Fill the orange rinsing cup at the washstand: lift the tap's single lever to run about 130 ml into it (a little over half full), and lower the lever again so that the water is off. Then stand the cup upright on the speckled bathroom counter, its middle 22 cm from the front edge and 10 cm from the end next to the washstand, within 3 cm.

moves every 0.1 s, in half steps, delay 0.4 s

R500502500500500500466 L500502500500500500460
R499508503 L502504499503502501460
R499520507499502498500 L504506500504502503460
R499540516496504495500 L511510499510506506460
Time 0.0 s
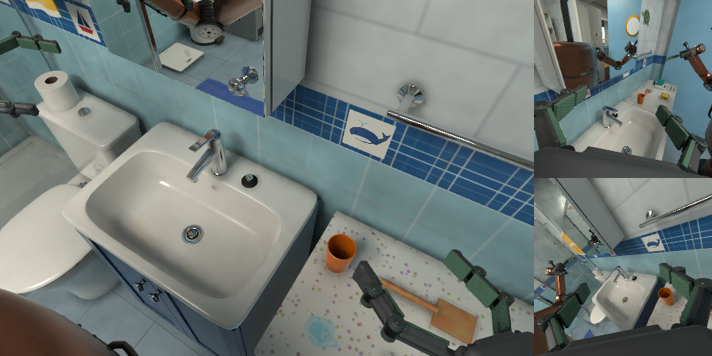C552 R539606296465524591591532526138e543660186 L390606389598518502497522403138e311664338

R498562523492508493500 L518516500517510512460
R497578530490510489500 L526520499526516517460
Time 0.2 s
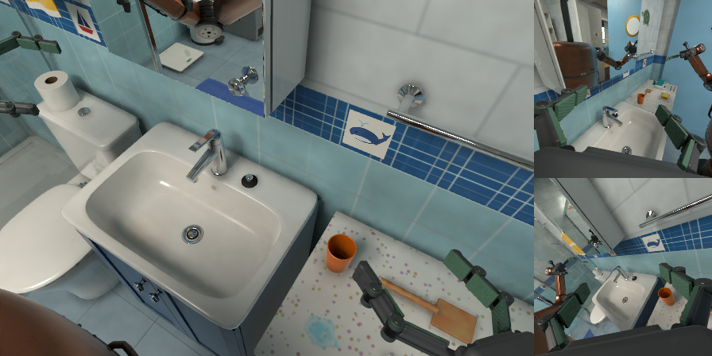C552 R539606296465524591591532526138e543660186 L390606389598518501497523403131e311664338

R496588535490510487500 L532526498530520521460
R497590537490510487500 L535530499533522522460
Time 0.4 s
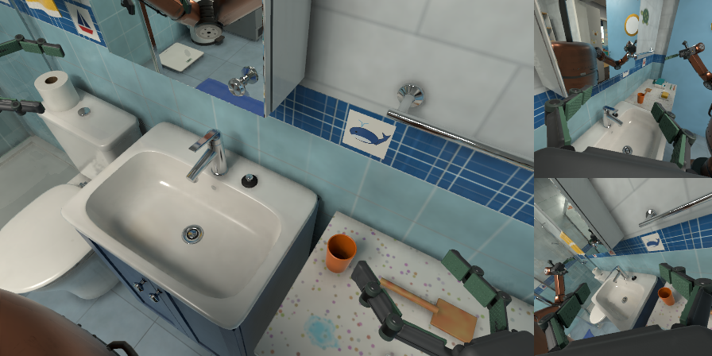C552 R539609297467524591591532525137e542661186 L390606389598519501496524403114e311664338

R496590535489510490500 L537532498535522523468
R496590535489510490500 L538532500535524523500
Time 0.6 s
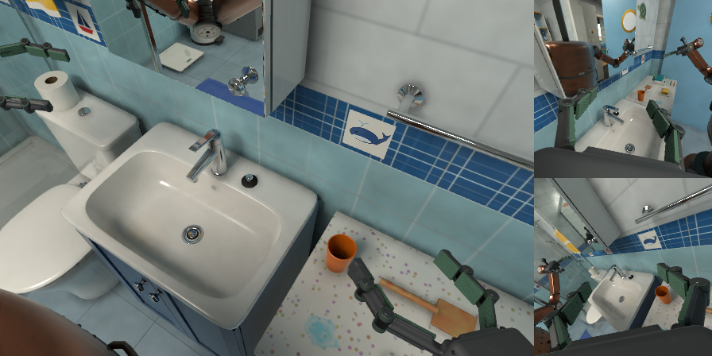C552 R539615300470528591593530522124e541662185 L392608389597523498491530405096e312662340

R496590535489510490500e486518498 L537530498535524523500
R496590535490510487500e486520502 L538530500535524523500
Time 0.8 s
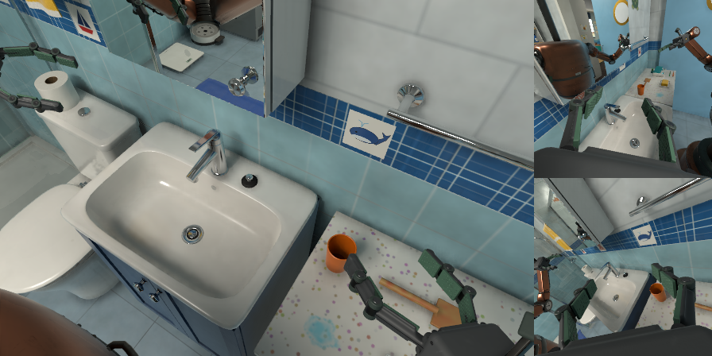C552 R538622303473532591595527518106e540664184 L395610389595530494483538409078e313659343

R497592537490510487500 L538532500535522523500
R497592537490512487500 L538532500538522524500
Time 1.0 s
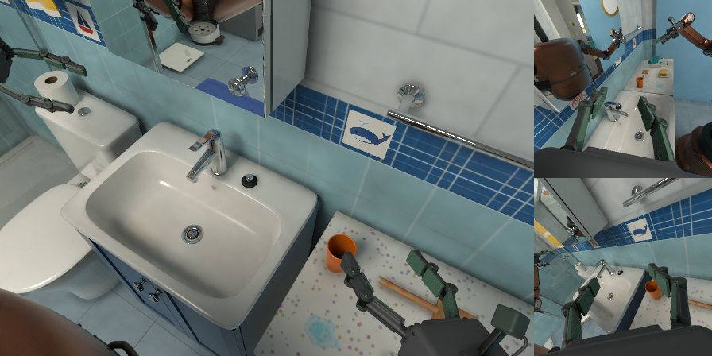C552 R538630306477535591596525515104e538665183 L398613389593537492474546415059e314657346

R496590535490512489500 L537532498536522525500
R496590535489512490500 L537530498536522525500
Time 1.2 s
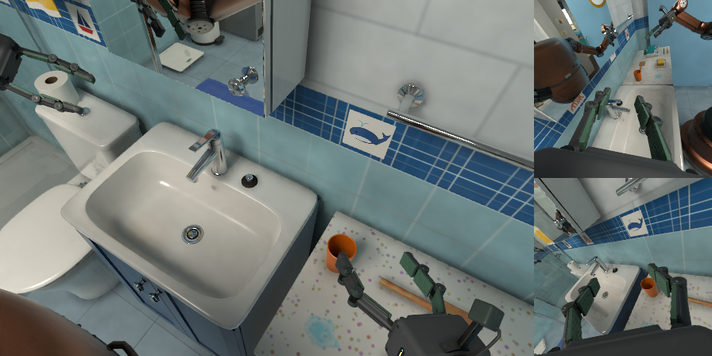C552 R538637309481539590597522511104e537667183 L402615389589544489465552422055e316654349

R498590534489510490500 L538530500535522523500e505454524
R496590535488510488500 L538530500537522522500e499450522
